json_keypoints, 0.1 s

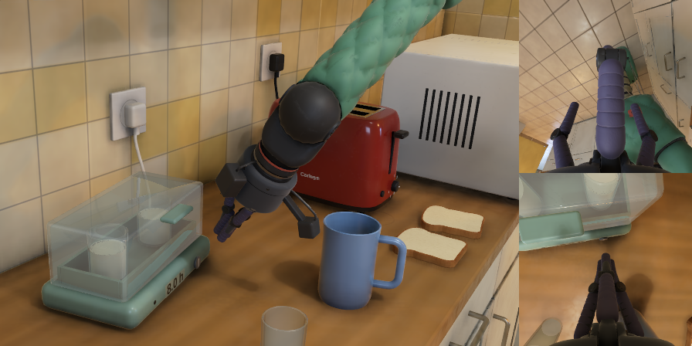R 500 -667 997, -5 -54 -84, -79 -50 36, 2. L 494 -46 1119, 0 0 -100, 0 -100 0, 102. Camera 1188 -187 1386, -80 -50 -33, -54 84 5
{"right": {"points": [505.5, -602.1, 1098.2, 508.6, -661.2, 993.2, 491.3, -672.0, 1001.1]}, "left": {"points": [493.9, -46.5, 1238.6, 493.7, -107.3, 1118.5, 493.7, 14.7, 1118.8]}}

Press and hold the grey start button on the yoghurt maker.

{"right": {"points": [507.6, -601.9, 1084.1, 508.2, -666.0, 982.2, 491.8, -674.8, 989.6]}, "left": {"points": [493.7, -46.2, 1238.7, 493.6, -107.1, 1118.6, 493.6, 14.9, 1118.8]}}
